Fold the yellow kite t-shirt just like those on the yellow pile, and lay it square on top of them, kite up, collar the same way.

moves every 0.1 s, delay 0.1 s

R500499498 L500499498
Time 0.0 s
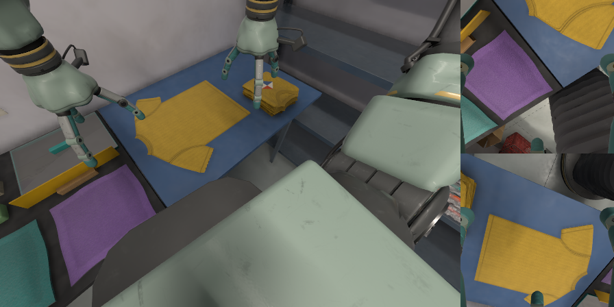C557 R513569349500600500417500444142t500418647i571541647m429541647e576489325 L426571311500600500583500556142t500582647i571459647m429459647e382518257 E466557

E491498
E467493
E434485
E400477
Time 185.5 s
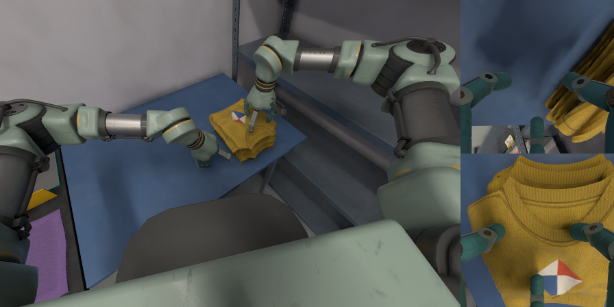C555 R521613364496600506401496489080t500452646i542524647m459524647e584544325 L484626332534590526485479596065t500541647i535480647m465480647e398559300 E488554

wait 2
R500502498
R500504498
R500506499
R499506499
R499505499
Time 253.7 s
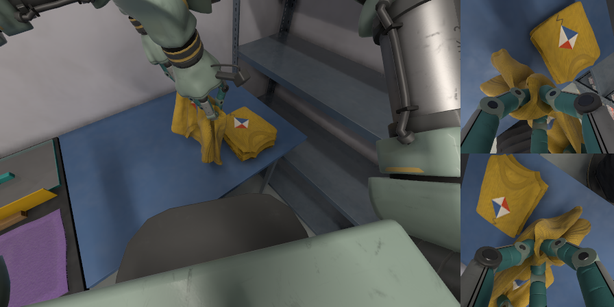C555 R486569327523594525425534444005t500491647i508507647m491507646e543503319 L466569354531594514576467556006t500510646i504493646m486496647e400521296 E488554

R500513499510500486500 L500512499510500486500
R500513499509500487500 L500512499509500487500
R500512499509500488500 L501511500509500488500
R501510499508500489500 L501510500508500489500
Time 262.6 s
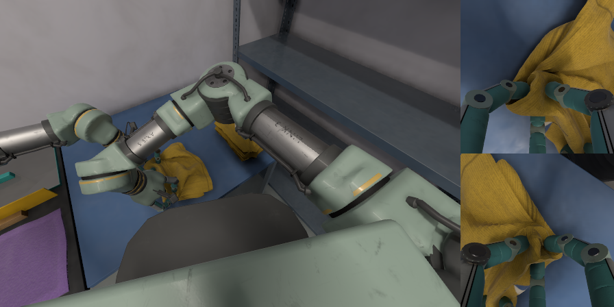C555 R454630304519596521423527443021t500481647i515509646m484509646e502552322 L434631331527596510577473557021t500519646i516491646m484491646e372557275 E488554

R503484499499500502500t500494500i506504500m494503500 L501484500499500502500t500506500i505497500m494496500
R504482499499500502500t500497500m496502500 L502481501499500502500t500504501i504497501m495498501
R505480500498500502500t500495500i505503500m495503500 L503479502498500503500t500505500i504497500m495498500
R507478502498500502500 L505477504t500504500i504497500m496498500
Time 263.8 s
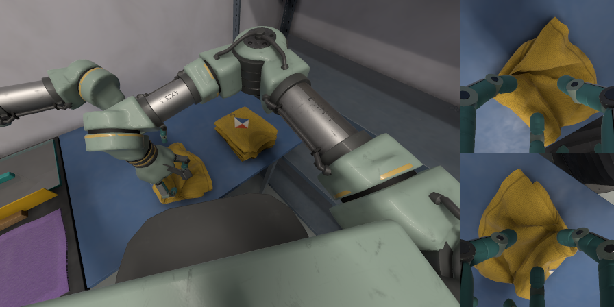C555 R462612308512598514421518441052t500466647i529517646m471517646e517540330 L440612338518598505579482559051t500534647i529483646m471483646e380545286 E488554

R528489518497500503500 L527489520498500504500
R529492518497500503500 L527492520498500504500
R529496518497500503500 L527496520498500504500
R528499518497500503500 L527499519498500504500
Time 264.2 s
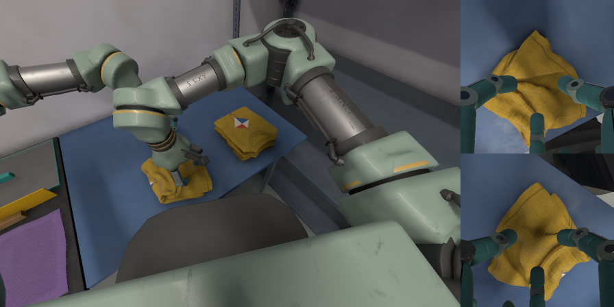C555 R472608315508599511421513440052t500466647i529517646m471517646e529539335 L449608345513599502580488559051t500534647i529483646m471483646e390540294 E488554

R526502517497500503500 L526502518498500504500
R525504516497500504500 L524505517498500504500
R523506514497500504500 L522507516499500504500
R522508513497500504500 L520508514499500504500
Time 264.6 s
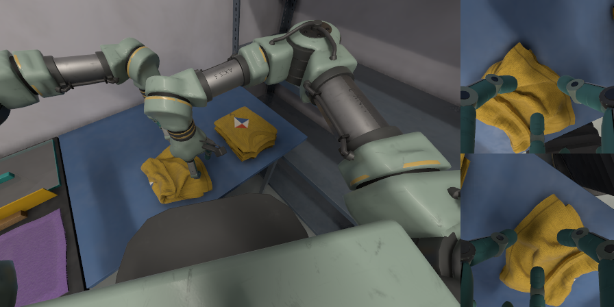C555 R471608313505600507420508440052t500466647i529517646m471517646e534539331 L449608344509600500580492559051t500534647i529483646m471483646e393539296 E488554

R519508512498500503500 L519508513499500504500
R518508511498500503500 L517507511499500504500
R515507510 L515507510499500503500
R513507508498500502500 L513506508499500503500
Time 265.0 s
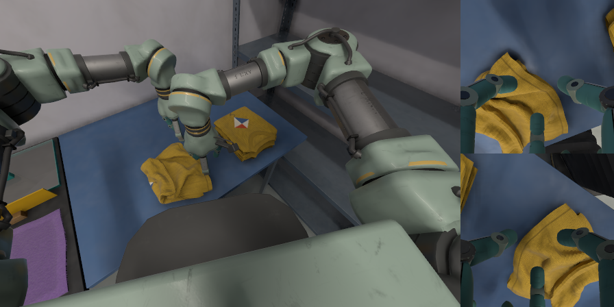C555 R478611318500600504420503440052t500466647i529517646m471517646e544543332 L455611349505600498580498559051t500534647i529483646m471483646e401539301 E488554

R510505506499500502500 L510505507
R509504505499500502500 L508504505499500502500
hold
hold
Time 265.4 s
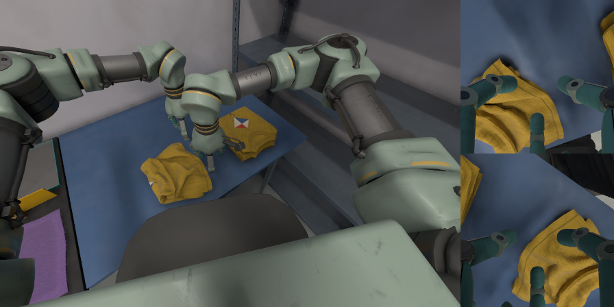C555 R481613320498600503420500440052t500466647i529517646m471517646e550545333 L458613352502600497580500559051t500534647i529483646m471483646e407540304 E488554

hold
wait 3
R500499500 L501499499
R500500501 L501499500
hold
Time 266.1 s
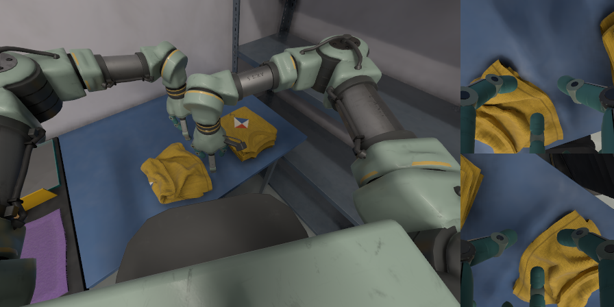C555 R482613320498600503420500440052t500466647i529517646m471517646e551545333 L458614352502600497580501559051t500534647i529483646m471483646e409541305 E488554

hold
R501499499
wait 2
R500500495t500502499i498499499m502498499 L497501498t500498500i498501500m502501500
R499503492t500506498i493496498m507496498 L494503498t500494498i493504498m507504498
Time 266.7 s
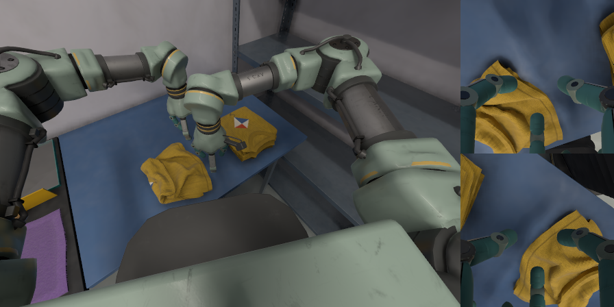C555 R482614321498600503420500440052t500466647i529517646m471517646e551546333 L459614352502600497580501559051t500534647i529483646m471483646e409541305 E488554

R497505487t500502500i497498500m503498500 L489505498t500497499i497502499m503502499
R497507485499501499500t500507498i491495497m509495497 L487507498501500500500t500492498i490506497m510506497
R496508483t500500501i500500501m500500501 L484508498t500500501i499500501m501500501
R496510482t500506499i492496498m508496498 L483510498501500501500t500494499i492504498m508504498
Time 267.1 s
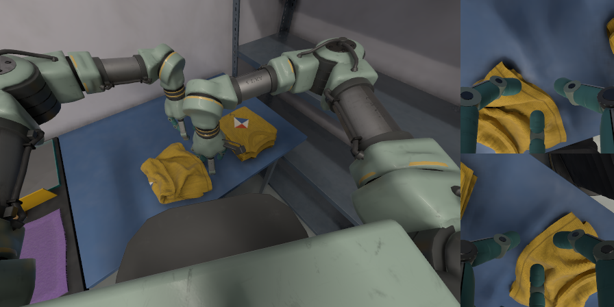C555 R481615318498600502420500440040t500471645i524514645m476514645e550547333 L456616352502600497580501559039t500529645i524486645m477487645e407542304 E488554

R496511481t500499501i502501502m498501502 L483511499501500501500t500501501i501500501m499500501
R497513482t500503500i497498500m503498500 L484513498501500501500t500495499i494504498m506504498
R497514483499500499500t500500501i503501502m497502502 L485514498t500501501i502499502m498499502
R497515485t500503500i496498499m504498499 L487515498501500501500t500496499i496502499m504502499
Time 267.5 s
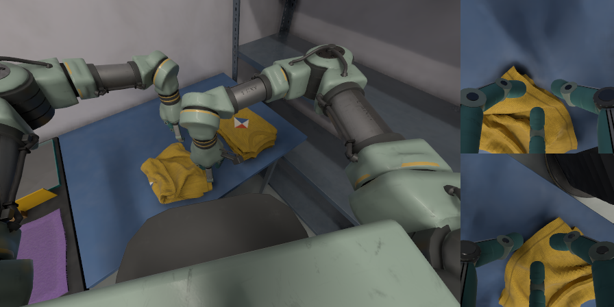C555 R480619312499600502419500441034t500473646i521512646m479512646e546550333 L451619352501600498580501559031t500526645i519489645m481489645e403544303 E488554

R498516487t500499501i502501501m498501501 L490516498t500502501i505497502m495497502
R498517489 L492516498t500502501
R499517491i503502501 L494516498501499500500
R499517493499500500500 L495516498
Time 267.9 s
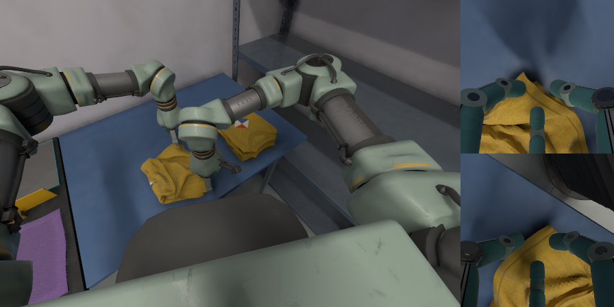C555 R479624308500600501420500441034t500474646i521512646m479512646e544554333 L447625352500600498580501559033t500525646i521488646m479488646e401547302 E488554

R500515494 L496514498501500500500
R500513496 L498512498
R500508497 L499508499501500501500
R500504498
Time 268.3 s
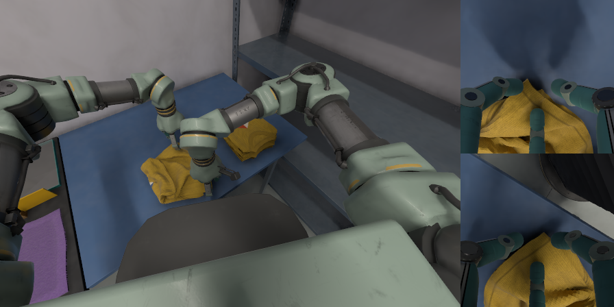C555 R479630306500600500420500441037t500474647i523513647m478513647e543559332 L445630352500600499580500560037t500526646i523487646m477487646e400550301 E488554

hold
hold
hold
hold
R501501499 L501500499
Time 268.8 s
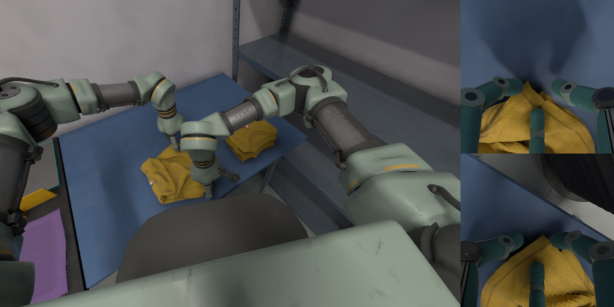C555 R479631306500600500420500441037t500474647i523513647m478513647e542560332 L445631352500600500580500560037t500526646i523487646m477487646e400551301 E488554

R501503499 L501502499
R501504499 L501504499
R500504499 L500504499
R500503499 L500503498
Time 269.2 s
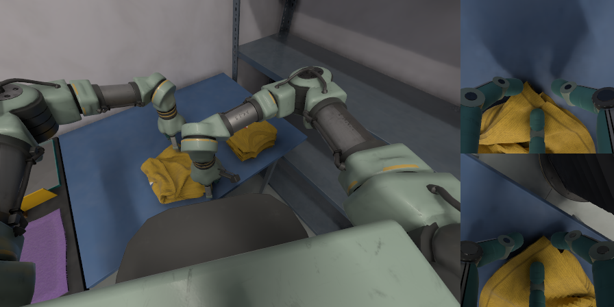C555 R479632306500600500420500441037t500474647i523513647m477513647e542561332 L445632352500600500580500560037t500526646i523487646m477487646e400551302 E488554

R500502499 L500502498
R501502499 L500502498
L501502499
R501501499
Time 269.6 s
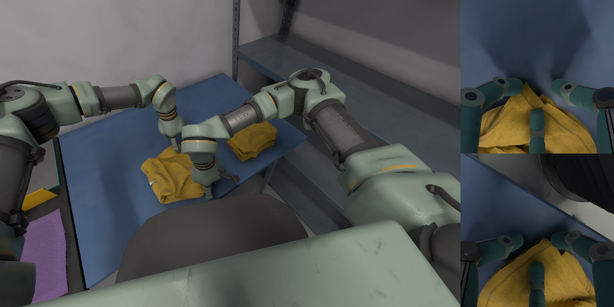C555 R479633306500600500420500441037t500474647i523513647m477513647e542561332 L445633351500600500580500560037t500526646i523487646m477487646e400552301 E488554

R501501500 L501501499
R500502499 L501501499
L500501499
R500502499 L500502499
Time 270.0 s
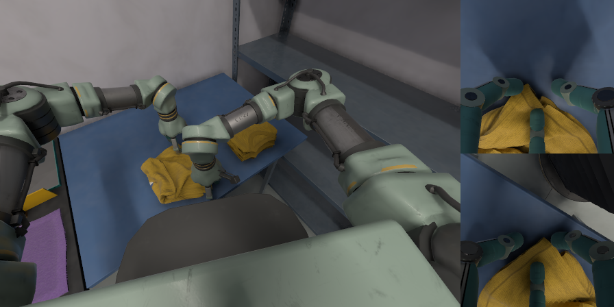C555 R479634306499600500420500441037t500474647i523513647m478513646e542562332 L445634351500600500580500560037t500526646i523487646m477487646e401553302 E488554

R501502499500500499500
Rm499501501
R501499499500500500500m498501501 L500499499m499500501
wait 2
Rm498502501
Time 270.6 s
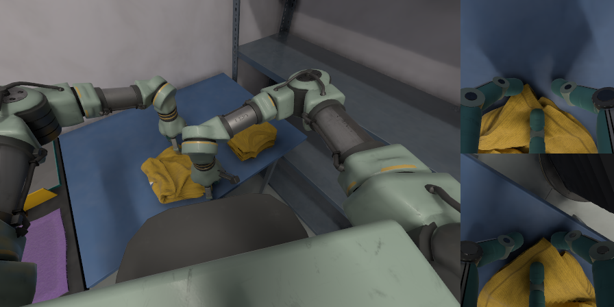C555 R479634306499600500420500441037t500474647i523513647m478513646e542562332 L445634352500600500580501560037t500526646i523487646m477487646e401553302 E488554

Lm499499501
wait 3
R500499500500500499500t500505500i496498500m503498501 Lt500496500i496502500m504502500
L501499498
R499500500t500505500i496497500m504498500 L501499497t500496500i496502500m504502500
R498500500t500505500i496497500m505497500 L501499497t500496500i496502500m504502500
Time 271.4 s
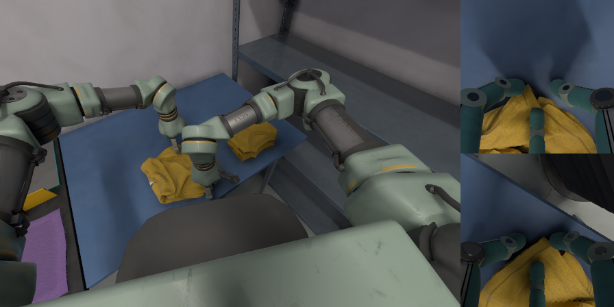C555 R479634306499600500420500441033t500476647i521512647m478513647e542562332 L445634352500600500580501560033t500524646i522488646m479488646e400553302 E488554

R498500500t500505500i496497500m505497500 L501499496t500496500i496502500m503502500
R498500500t500505500i495498500 L501499496t500496500i496502500m504502500
R498500501t500505500i495498500m504498500 L501499496t500496500i496503500m503502500
R498500501t500505500i495498500m504498500 L501499496t500496500i496503500m503502500
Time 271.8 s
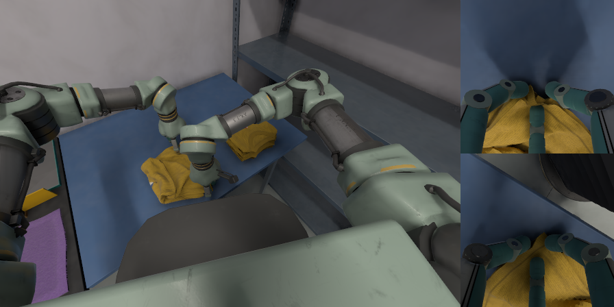C555 R478634307500600500420500441020t500483647i516509647m484509647e541562332 L445634351500600500580501560022t500519646i517490647m484490646e400553301 E488554

R498501501t500505500i495497500m504498500 L501499496t500496500i496503500m503502500
R498501500t500506500i495497500m504498501 L501499496t500496500i495502500m503502500
R498501500t500506499i495497499m504498500 L500499496t500496500i495502500m503502500
R498501500t500506499i495497499m504497500 L500500496t500496500i495503499m503502500
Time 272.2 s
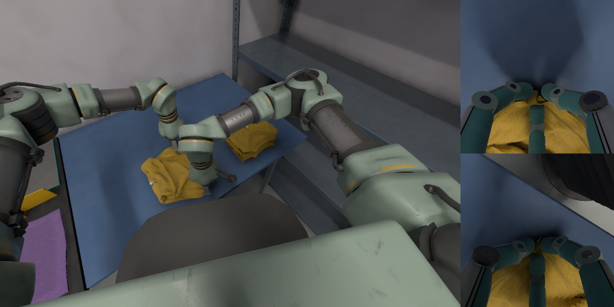C555 R477634307500600500420500441010t500488647i511507647m488507646e541562332 L445634350500600500580500560013t500514646i513493647m487492646e400552301 E488554

R498501500t500506499i495497499m504497500 L501501496t500495500i495503499m503502500
Rt500503499i495497499 L501501497t500495500i495503499m504502500
Rt500501499i494496499m499500500 Lt500495500i495503500
Rt500505498i496497498m502498499 L500502498t500494499i498501499m504502500
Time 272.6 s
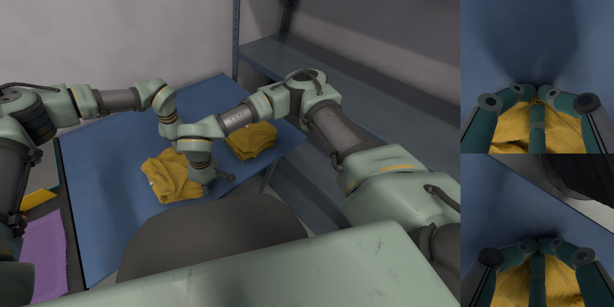C555 R476634308500600500420500441003t500491648i508505648m492505647e540562332 L445634349500600500580500560005t500510647i509495648m490494646e399552301 E488554

Rt500515492i484490489m515491491 Lt500491496i489506494m509505496
Rt500525485i473485477m526485480 Lt500481489i476514484m521512486
Rt500529480i468481470m531482473 L500502499t500473481i466519471m531518474
Lt500472480i465520469m532519472
hold
Lt500473481i466520470
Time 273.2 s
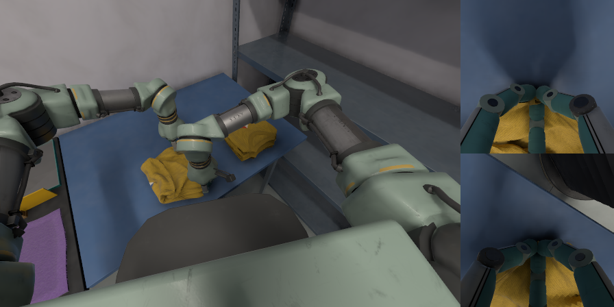C555 R476634308500600500420500441000t500492647i506505647m493505646e540562332 L445634349500600500580500560002t500507647i508495648m491494646e399553301 E488554

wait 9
R500497499 L500498499
R500494499 L500494498
R500489499 L500490498
R499486499 L500485497
R498482498 L500482496
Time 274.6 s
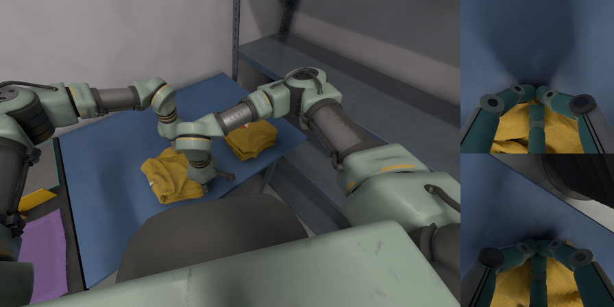C555 R476632308500600500420500441000t500493647i506505647m496506645e540561332 L445633348500600500580501560002t500507647i508495648m491494646e399552301 E488554

R497480498 L500479495
R495478497 L498478494
R494477497 L497477492
R493477496 L495477492
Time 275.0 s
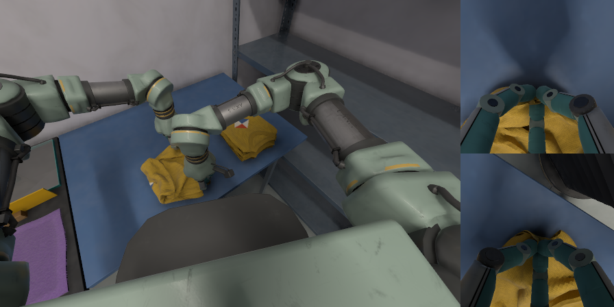C555 R475626307500600500420500441000t500492647i506504647m497507645e539557332 L445627347500600500580500560002t500507647i508495648m491494646e397548300 E488554

R493478495 L495478492
R493480495 L494480492
R494484494 L495483493
hold
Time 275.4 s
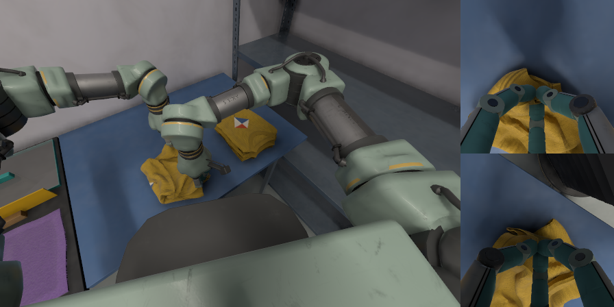C555 R473621306500600500420500441000t500492647i506504647m497507645e537553332 L443621345500600500580500560002t500507647i508495648m491494646e395543298 E488554

L498493498
R500497499
hold
L501499499
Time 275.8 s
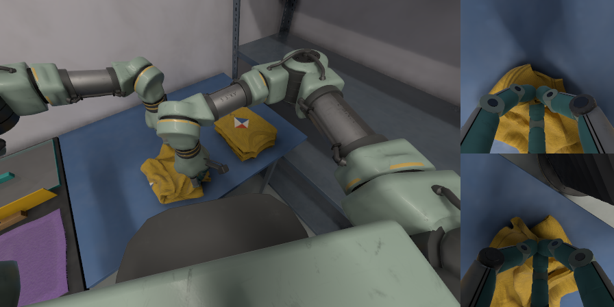C555 R471618305500600500420500441000t500492647i506504647m497507645e535551332 L442618344500600500580500560002t500507647i508495648m491494646e393542297 E488554

hold
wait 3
L502499499
hold
hold
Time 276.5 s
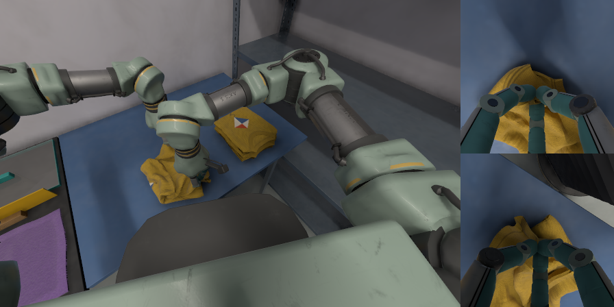C555 R471618305500600500420500441000t500492647i506504647m497507645e535551332 L442618344500600500580500560002t500507647i508495648m491494646e393542297 E488554

hold
R500494498 L499494498
R498489497 L498489497
R496484496 L496483496
R495481495 L495480495
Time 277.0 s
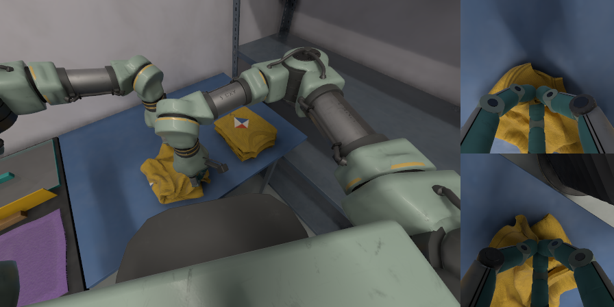C555 R471616305500600500420500441000t500492647i506504647m497507645e535551332 L442617344500600500580500560002t500507647i508495648m491494646e393541297 E488554

R494478494 L494477494
R493476493 L493475493
R493475492 L493474493
R492473492 L492473492m531519473
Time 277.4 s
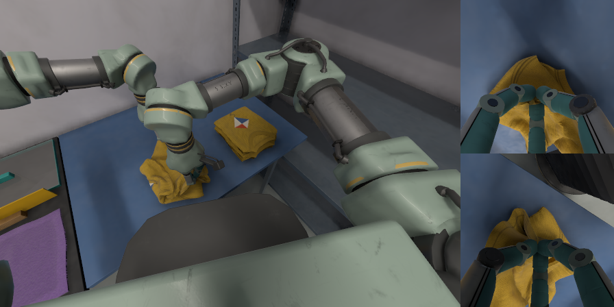C555 R469610304500600500420500441000t500492647i506504647m497507645e533546332 L440610342500600500580500560002t500507647i508495648m491494646e391537295 E488554

R490473491 L491473491500501500500
R489473490 L489472490
R488473489 L488473489
R487474488 L486473488
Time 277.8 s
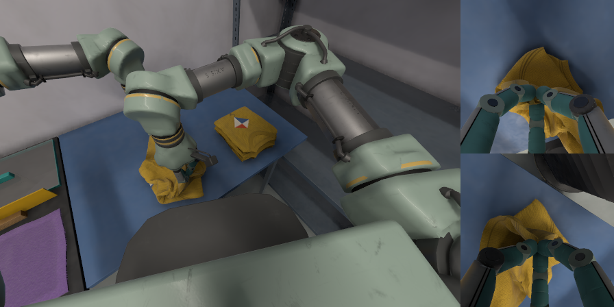C555 R465602301500600500420500441000t500492647i506504647m497507645e529541330 L437602340500600500580500559002t500507647i508495648m491494646e388532291 E488554

R485475488 L485475488
R485476487 L484476487
R484477486 L484477486
R484479486 L484478486
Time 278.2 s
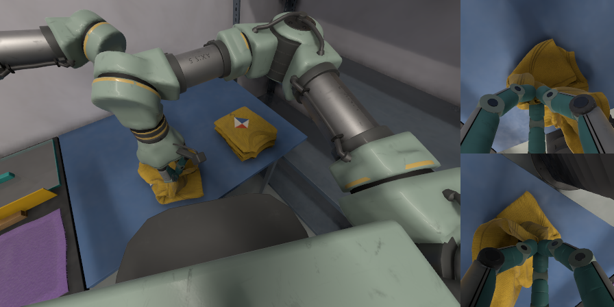C555 R460594298500600500420500441000t500492647i506504647m497507645e523536328 L431594336500600500581500559002t500507647i508495648m491494646e384527286 E488554

R484480486 L484479486500500500500
R484481487 L484481486
R485483487 L485482487
R487485488 L486484488
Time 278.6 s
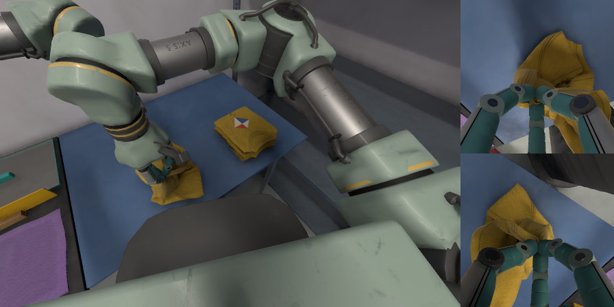C555 R462589300500600500420500440000t500492647i506504647m497507645e525532332 L433589338500600500580500560002t500507647i508495648m491494646e387524287 E488554

R488486489 L488486489
R490488491 L490488490
R494492493 L494491493
R497495496
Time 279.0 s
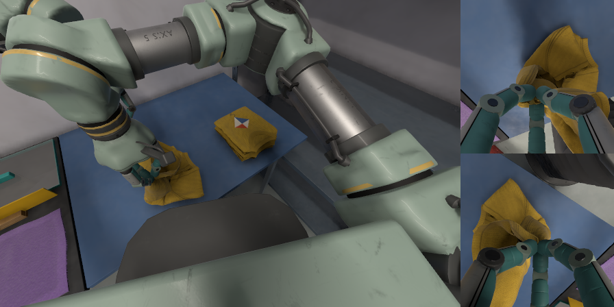C555 R458585297500600500420500440000t500492647i506504647m497507645e520529329 L429585335500600500580500560002t500507647i508495648m491494646e384522282 E488554

hold
hold
hold
L501499499
hold
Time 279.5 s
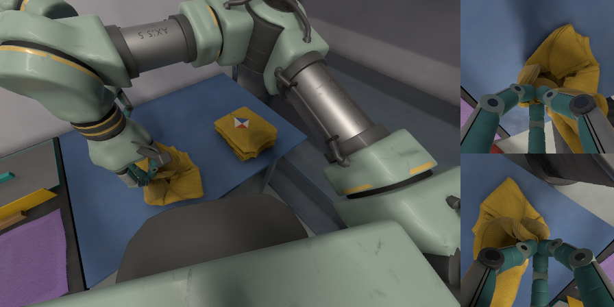C555 R457584296500600500420500440000t500492647i506504647m497507645e519529329 L428584335500600500580500560002t500507647i508495648m491494646e383521281 E488554

R502499499
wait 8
R502498499500501500500
R503498500 L503498500 B500500502
R504498500 L504498501500501500500 B500500504
R504499501500501500500 L506498503 B500500506
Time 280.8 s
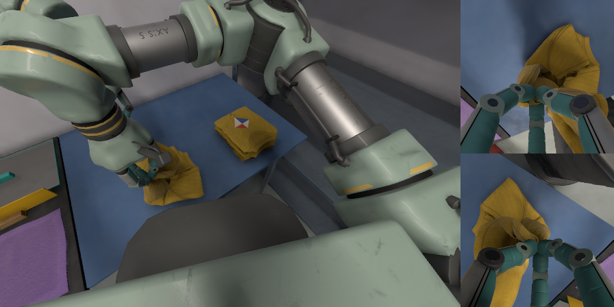C555 R458584296500600500419500441000t500492647i506504647m497507645e519529329 L428584335500600500580500560002t500507647i508495648m491494646e383521281 E488554

R505499502500502500500 L508499504500502500500 B500500507
R507499503 L510499505500503500500 B500500509
R508499504500503500500 L512499506500503500500 B500500511
R509499504500503500500 L514498507501503500500 B500500513
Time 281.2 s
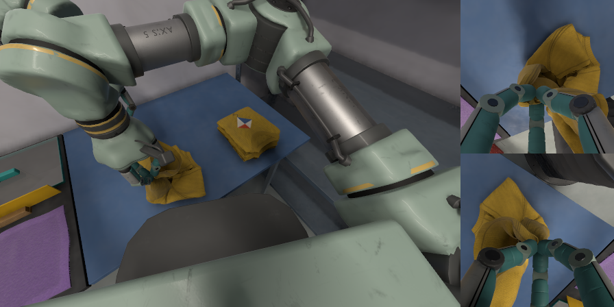C555 R459584297500600500419500442000t500492647i506504647m497507645e520529329 L430584336500600500581500559002t500507647i508495648m491494646e384521282 E488554

R510499505500504500500 L516498508501504500500 B500500514
R511499505500504500500 L517498509500504500500 B500500516
R513499505500505500500 L519498510500505500500 B500500518
R514498506500505500500 L520499511500505500500 B500500519
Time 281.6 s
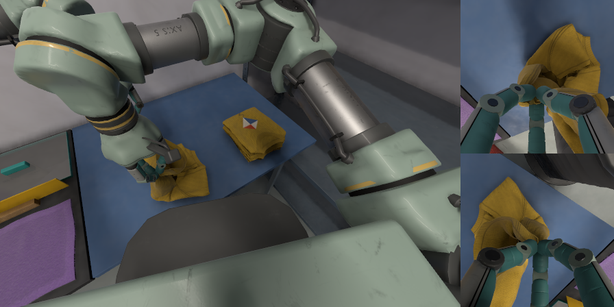C555 R461584299500600500417500445000t500492647i506504647m497507645e523529331 L434584339500600500583500555002t500507647i508495648m491494646e387521286 E488554

R515498506500505500500 L522499511500505500500 B500500520
R515498507500505500500 L523499511500505500500 B500500521
R516499507500506500500 L524498511500505500500 B500500522
R516499507500506500500 L526498511500506500500 B500500522
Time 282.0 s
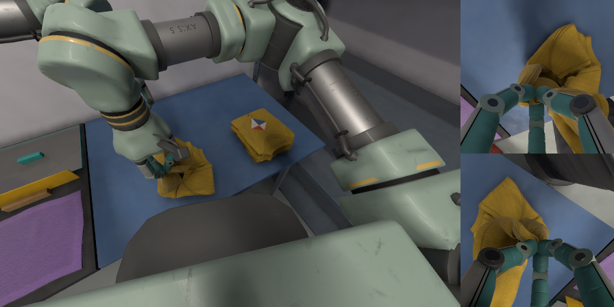C554 R459580300500600500414500449000t500492647i506504647m497507645e520525332 L433580342500600500586500551002t500507647i508495648m491494646e386516290 E488554

R517499507500507500500 L527499512501506500500 B500500523
R518499506500506500500 L528499512501507500500 B500500524
R519499506500507500500 L528499511501507500500 B500500525
R519499506500506500500 L529498511500507500500 B500500525
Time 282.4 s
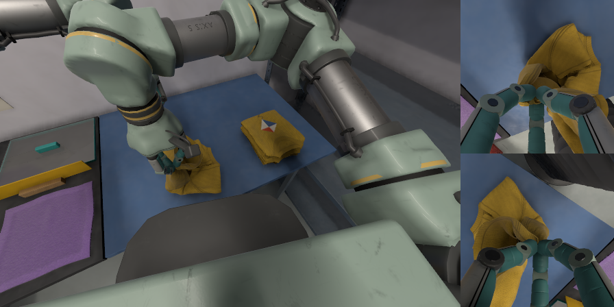C554 R463580303500600500411500455000t500492647i506504647m497507645e525526334 L441580346500600500589500545002t500507647i509495648m491494646e392516295 E488554

R519499506500507500500 L529498510500506500500 B500500525
R519499506500507500500 L529498510500506500500 B500500524
R519499505500507500500 L529499509500507500500 B500500524
R519499505500506500500 L529499509500507500500 B500500524
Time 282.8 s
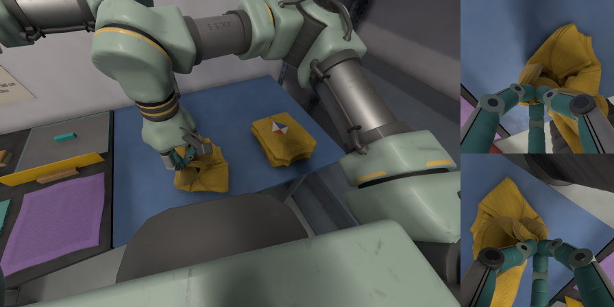C555 R472583303500600500407500462000t500492647i506504647m497507645e534530334 L452583348500600500592500539002t500507647i509495648m491494646e403519298 E488554

R518499504500506500500 L529499508500506500500 B500500524
R518499504500506500500 L528499507500506500500 B500500523
R517498504500506500500 L527499506501506500500 B500500522
R517498503500506500500 L526499505501506500500 B500500521
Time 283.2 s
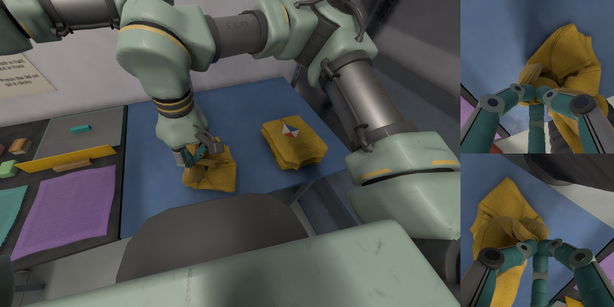C555 R477583305500600499405500469000t500492647i506504647m497507645e540530335 L461583351500600500595500532002t500507647i509495648m491494646e411519302 E488554

R516498503500506500500 L525498505501505500500 B500500520
R515499502500505499500 L523498504500505500500 B500500519
R514499502500505499500 L522498504500505500500 B500500517
R513499501500504500500 L520499503500505500500 B500500516
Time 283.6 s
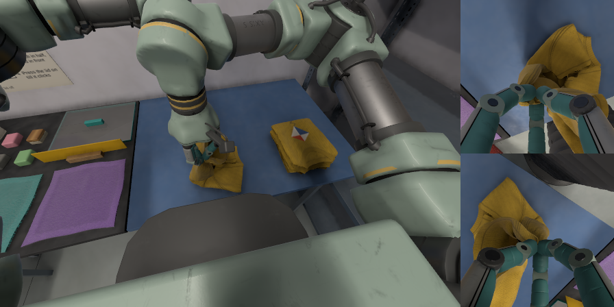C556 R483584306500600499403500477000t500492647i506504647m497507645e546532334 L471584353500600500597500524002t500507647i509495648m491494646e418521306 E488554

R512499501501504500500 L519499502500504500500 B500500515
R511499500501504500500 L517499502500504500500 B500500513
R509499500 L515499501 B500500511
R508499500500503500500 L512499501500503500500 B500500509
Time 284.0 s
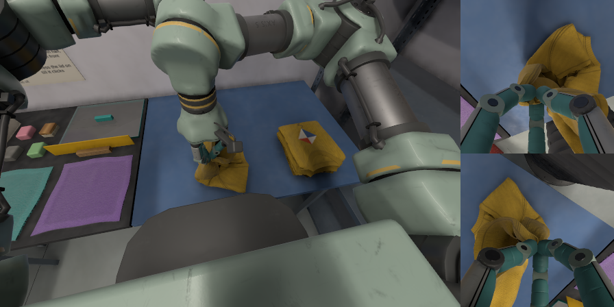C556 R487584307500600500402500482000t500492647i506504647m497507645e550532334 L477584354500600500598500519002t500507647i509495648m491494646e424521308 E488554

R506499500 L510499500 B500500508
R505499500 L508499500 B500500506
R503499499500501500500 L506498499500501500500 B500500504
R502499499 L503498499
